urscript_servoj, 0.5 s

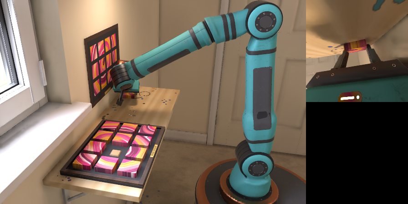R joints 3 2 117 -55 72 113, 621 -207 862, -4 -78 -63, 100 -4 0, 54. Camera 495 991 1372, 1 -91 -42, -100 -1 0
servoj([0.0601, 0.0336, 2.0455, -0.9606, 1.2486, 1.9710])
rq_move(130)

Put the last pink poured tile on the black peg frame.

servoj([0.0538, 0.0080, 2.0211, -0.9520, 1.2643, 1.9159])
rq_move(153)
